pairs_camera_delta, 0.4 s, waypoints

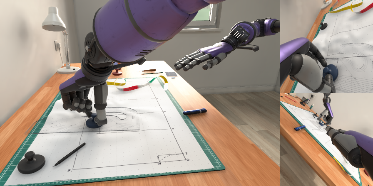R 351 -66 1115, -30 92 24, -86 -15 -49, 52, tips 97 182 130, 47 251 169, 8 268 179, -31 254 170, -69 211 154. L -179 102 774, -1 92 38, 67 29 -69, 18, tips 29 -50 196, 29 -114 198, 11 -76 129, -17 -70 115, -37 -69 104. Camera 1160, -1 -93 -36

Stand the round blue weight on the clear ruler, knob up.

R: position x=+0 y=-1 z=-1 rotation rx=-0.5 ry=+0.2 rz=+0.0 grip=-1 thumb thumb_x=+0 thumb_y=+0 thumb_z=+0 index index_x=+0 index_y=+1 index_z=+0 middle middle_x=+0 middle_y=+0 middle_z=+0 ring ring_x=+1 ring_y=+0 ring_z=+0 little little_x=-1 little_y=+4 little_z=-6 | L: position x=+0 y=-11 z=-5 rotation rx=+0.0 ry=-0.1 rz=+0.0 grip=+3 thumb thumb_x=+0 thumb_y=+2 thumb_z=+0 index index_x=+0 index_y=-2 index_z=+0 middle middle_x=+0 middle_y=+0 middle_z=+1 ring ring_x=+0 ring_y=+0 ring_z=+0 little little_x=+1 little_y=+0 little_z=+0
